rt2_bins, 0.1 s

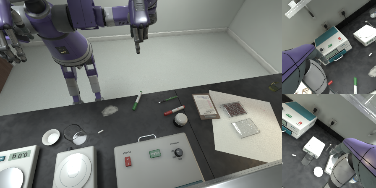R 354 25 384, 0 0 -100, 100 0 0, 96, tips 15 -12 123, 21 106 124, 4 106 125, -13 107 122. L 345 386 362, 0 0 -100, -100 -1 0, 63, tips 15 6 124, 16 -99 125, 6 -44 74, -10 -40 66. Camera 780 295 654, -54 17 -82, 22 97 5

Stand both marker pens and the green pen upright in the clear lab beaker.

0 128 128 128 128 128 128 0 128 128 128 128 128 128 128 128 128 128 128 128 135 141 121 128 128 131 131 128 125 127 127 131 124 128 128 128 128 128 128
